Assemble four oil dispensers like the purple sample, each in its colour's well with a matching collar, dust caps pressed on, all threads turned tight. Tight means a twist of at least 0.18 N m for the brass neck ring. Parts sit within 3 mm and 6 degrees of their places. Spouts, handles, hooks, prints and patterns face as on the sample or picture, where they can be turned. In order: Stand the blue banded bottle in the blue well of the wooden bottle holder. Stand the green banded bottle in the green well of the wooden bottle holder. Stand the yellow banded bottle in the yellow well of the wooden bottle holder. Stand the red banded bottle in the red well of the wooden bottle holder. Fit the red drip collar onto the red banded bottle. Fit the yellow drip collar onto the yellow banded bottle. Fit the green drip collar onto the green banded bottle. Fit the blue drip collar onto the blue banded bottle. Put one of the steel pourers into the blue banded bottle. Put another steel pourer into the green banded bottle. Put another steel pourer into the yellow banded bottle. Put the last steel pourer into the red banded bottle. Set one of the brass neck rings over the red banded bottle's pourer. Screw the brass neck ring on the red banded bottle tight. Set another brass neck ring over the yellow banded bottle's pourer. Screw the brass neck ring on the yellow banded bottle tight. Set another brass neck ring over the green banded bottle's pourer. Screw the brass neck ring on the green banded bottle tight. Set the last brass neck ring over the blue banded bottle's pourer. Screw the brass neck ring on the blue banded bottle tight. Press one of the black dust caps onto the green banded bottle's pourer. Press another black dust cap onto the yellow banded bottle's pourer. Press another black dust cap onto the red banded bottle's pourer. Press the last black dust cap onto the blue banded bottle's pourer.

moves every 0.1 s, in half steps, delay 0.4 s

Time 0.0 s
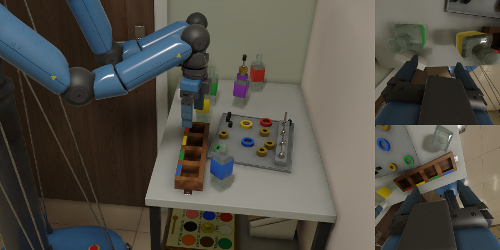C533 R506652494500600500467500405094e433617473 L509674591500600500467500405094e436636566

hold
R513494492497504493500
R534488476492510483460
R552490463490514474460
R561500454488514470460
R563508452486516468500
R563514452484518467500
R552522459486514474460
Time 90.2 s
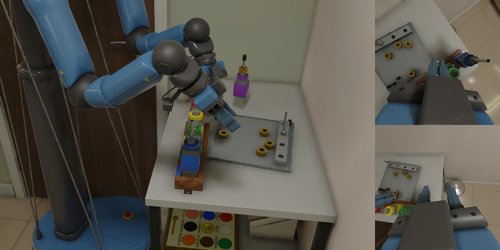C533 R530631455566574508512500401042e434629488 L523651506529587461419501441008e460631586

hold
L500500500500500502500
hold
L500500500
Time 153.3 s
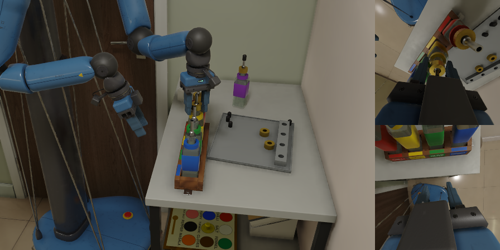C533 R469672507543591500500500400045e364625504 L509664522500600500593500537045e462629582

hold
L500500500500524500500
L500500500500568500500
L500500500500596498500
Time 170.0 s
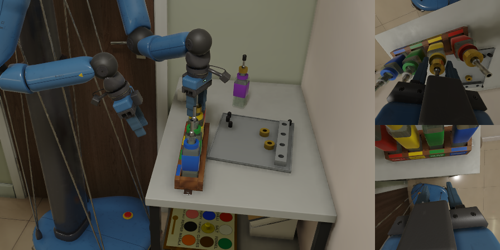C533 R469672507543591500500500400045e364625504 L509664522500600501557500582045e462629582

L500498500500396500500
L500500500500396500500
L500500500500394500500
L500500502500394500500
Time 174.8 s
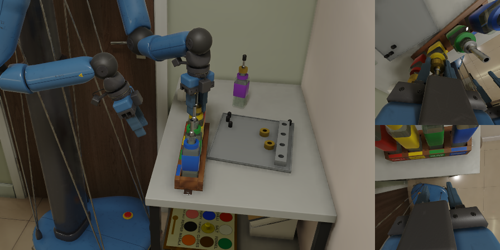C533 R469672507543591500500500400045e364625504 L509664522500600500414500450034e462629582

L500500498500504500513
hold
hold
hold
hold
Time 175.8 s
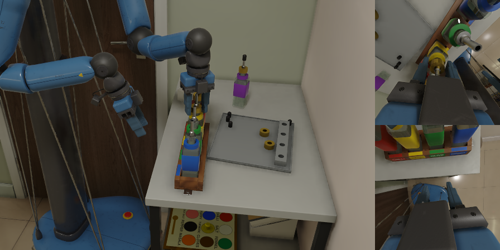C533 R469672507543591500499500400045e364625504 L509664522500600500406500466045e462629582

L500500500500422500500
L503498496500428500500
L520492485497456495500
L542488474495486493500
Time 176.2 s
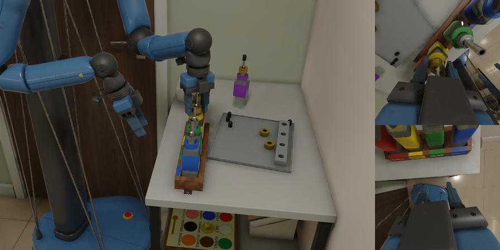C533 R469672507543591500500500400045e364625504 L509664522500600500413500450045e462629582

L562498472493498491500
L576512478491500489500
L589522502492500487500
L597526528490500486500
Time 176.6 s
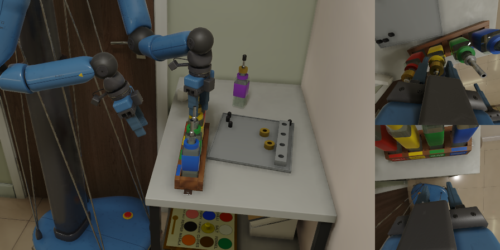C533 R469672507543590500500500400045e364625504 L512663520502600498442500419045e463629581

L597528544490500486500
L591528553490502484500
L589530557490502484500
L587532559490500484500
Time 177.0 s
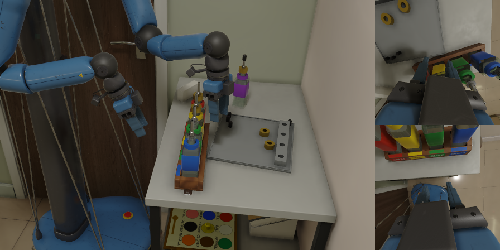C533 R469672507543591500500500400045e364625504 L530666518510599493442500419045e469626578

L585534558490500484500
L583540558490500484500
L575550553490500484500
L564558545492500487500
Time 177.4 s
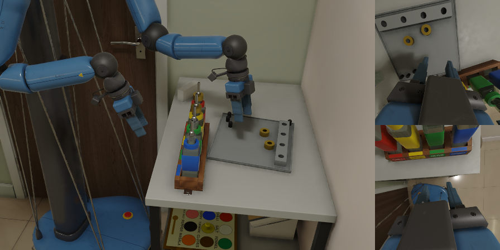C533 R469672507543591500500500400045e364625504 L551673529520597485442500419045e474626583

L542554530493500489500
L520544515495500493500
L505526507
L500508502500500498500
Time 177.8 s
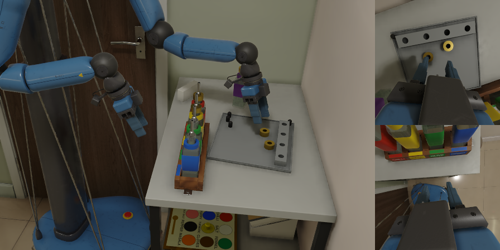C533 R469672507543591500500500400045e364625504 L568683541530593478442500419045e478626589

hold
hold
L500516500
L500532500
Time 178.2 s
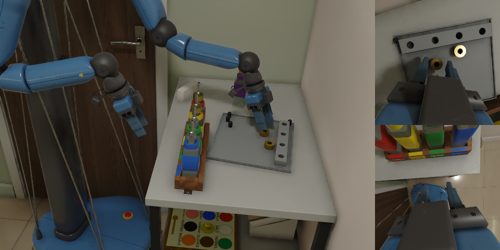C533 R469672507542591500500500400045e364625504 L572691544534591475442500419045e480625591

L500530500
L500520498
hold
hold
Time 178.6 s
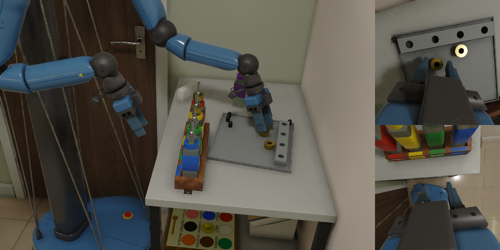C533 R469672507543591500500500400045e364625504 L572694545534591476442500419045e480625590

L500500502500500500476
hold
L500500500
hold
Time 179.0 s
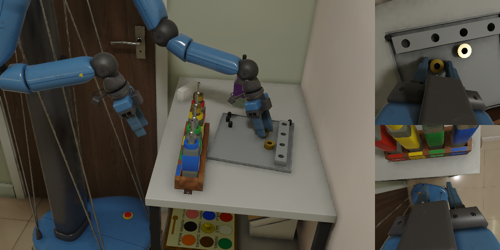C533 R469672507542591500500500400045e364625504 L572697544534591476442500419045e481624590

hold
hold
hold
hold
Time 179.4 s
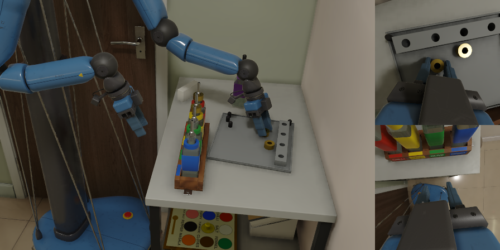C533 R469672507543591500500500400045e364625504 L572697544534591476442500419033e481624590

L493468495500504500500
L483438490500506500500
L465424477500508500500
L445422464500512500500
L433422456500514500500
L428428451500512500500
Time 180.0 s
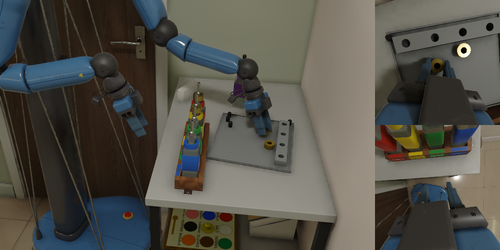C533 R469672507542591500500500400045e364625504 L572695544534591475441500419033e480625590

L426432449500512502500
L424436449500514502500
L424438449500514500500
L422438449500512500500
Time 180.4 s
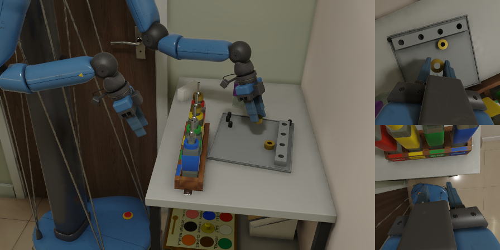C533 R469672507543591500500500400045e364625504 L561678537532591472435500424033e472629591

L421438446500512502500
L421442446500514502500
L421444446500514500500
L419446446500514500500
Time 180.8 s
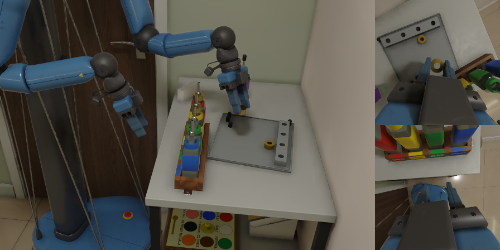C533 R469672507542591500500500400045e364625504 L544663526530591470427501431033e465630590

L419452444500512502500
L423462447500512502500
L439486459500510500500
L461510474500506500500
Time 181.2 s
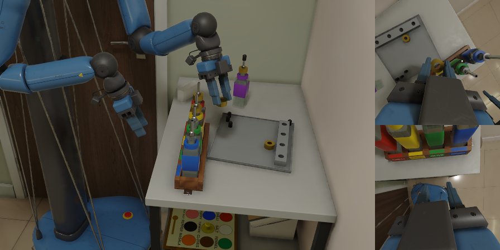C533 R469672507543591500500500400045e364625504 L527650514527590467421501439033e461631586

L481512489
hold
hold
L502500500
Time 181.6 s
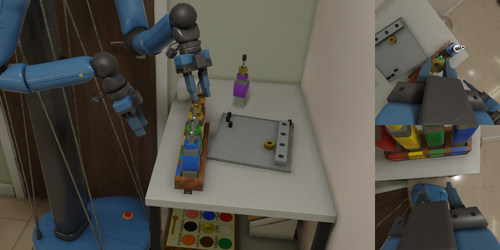C533 R469672507543591500499500400045e364625504 L510642503524591465416501446033e459630581

L500502500
L498510500
L498520500
L500532500
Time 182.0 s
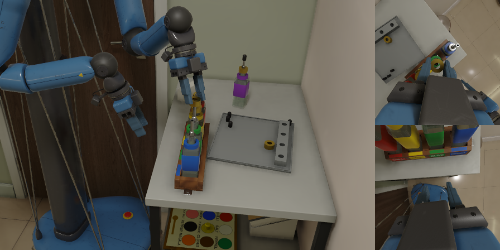C533 R469672507543591500500500400045e364625504 L508644502523591464416500446033e458630581

L500540502
L500538502
L500532500
L500520498
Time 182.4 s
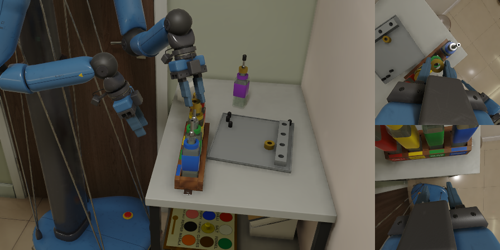C533 R469672507543591500500500400045e364625504 L508646502523591465416500446033e457630582

L500512500
hold
hold
hold
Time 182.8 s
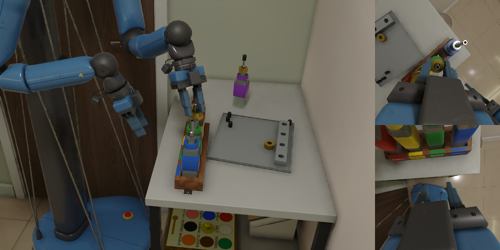C533 R469672507542591500500500400045e364625504 L508654502523591465416500446033e455632585

L500502500
L500506500
L500508500
L500508500
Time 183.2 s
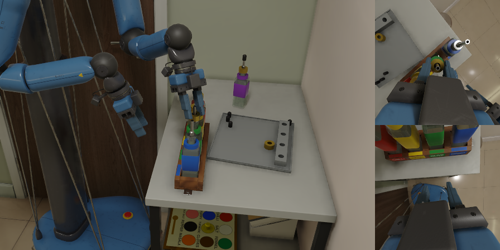C533 R469672507543591500500500400045e364625504 L508656502523591465416500446033e455632586

L500508500
L500508500
hold
hold
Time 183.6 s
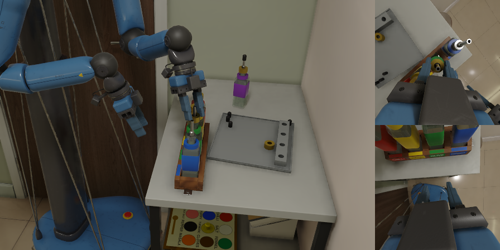C533 R469672507543591500500500400045e364625504 L508657502523591465416500446033e455632586

L500504500500500500512
hold
hold
hold
hold
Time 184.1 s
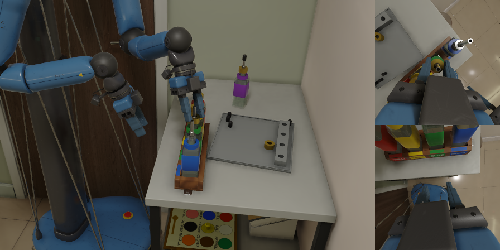C533 R469672507543590500500500400045e364625504 L508658502523590464416500446033e455632586

hold
L500502502505494505500
L499506504515484510500
L500510502520478515500
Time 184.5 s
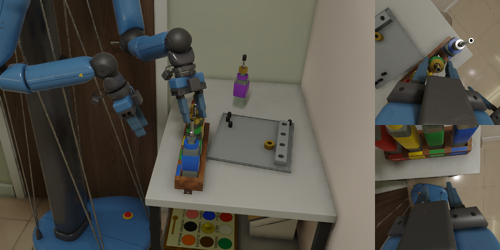C533 R469672507543591500500500400045e364625504 L508659502523591464416500446045e454632586

L500510502522476517500
L500510502522476519500
L498510502521476521500
L497510504519476521500
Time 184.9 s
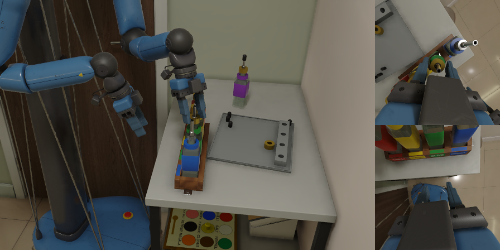C533 R469672507543590500499500400045e364625504 L508660502521594473420500440045e456631584

L497508504517476521500
L498506502512456518500
L498502500505422509500
L500500500502402502500
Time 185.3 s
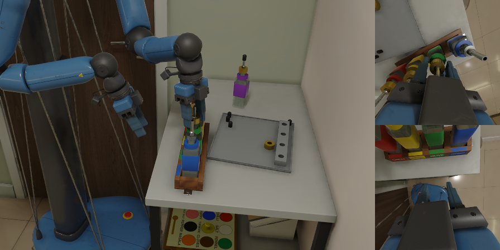C533 R469672507543591500499500400045e364625504 L508662503509599492433500426045e462627574

L500498500500396500500
L500500500500394500500
L500500500500394500500
L500498500500392500500
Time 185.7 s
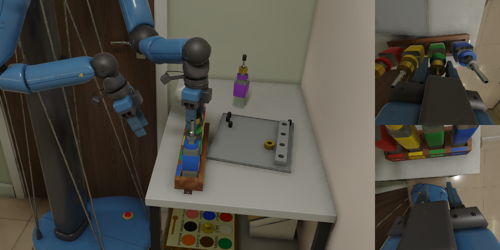C533 R469672507542591500500500400045e364625504 L507664503500600500472500404045e466623569

L500500500500392500500
L500500500500394498500
L500500500500394498500
L500500500498394500500
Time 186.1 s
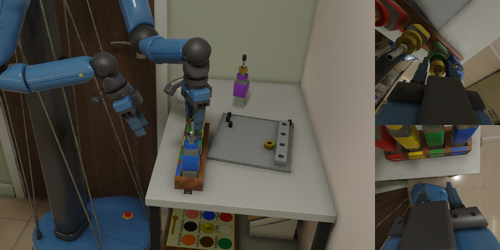C533 R469672507543591500500500400045e364625504 L507664503500600500551500414045e466623568

L500500500498394500500
L500498500500418500500
L500498500500462500500
L500500500500490500500
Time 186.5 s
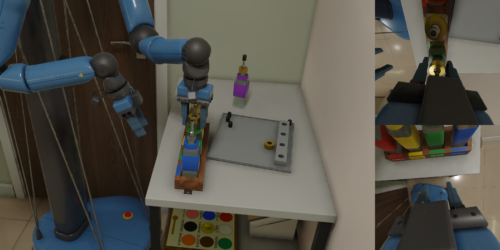C533 R469672507543591500500500400045e364625504 L507664503500600500598500479045e466623568

hold
L500500500500500500476
hold
hold
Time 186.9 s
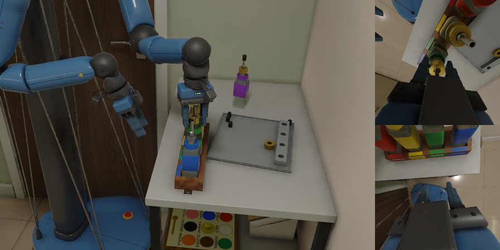C533 R469672507543591500500500400045e364625504 L508664503500600500596500527045e466623569

hold
hold
hold
L500498500500526500500
L500498500500568500500
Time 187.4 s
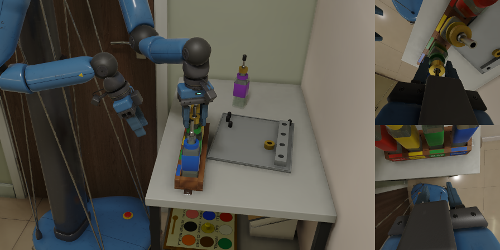C533 R469672507543591500500500400045e364625504 L508664503500600500596500527035e466623569

L500500500500596500500
L500500500500604500500
L500500500500606500500
L500500500500606500500
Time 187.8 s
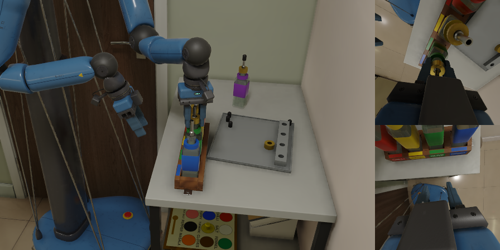C533 R469672507543591500500500400045e364625504 L507664503500600500599500512032e466623569

L500500500500606500500
L500500500500606500500
L500500500500606500500
L500500500500604498500
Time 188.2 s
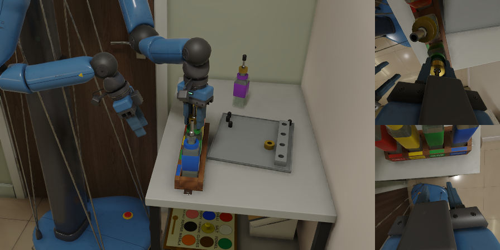C533 R469672507543591500500500400045e364625504 L507664503500600500578500437032e466623569

L500500500500604498500
L500500500500606500500
L502500500500606500500
L500500500500606500500
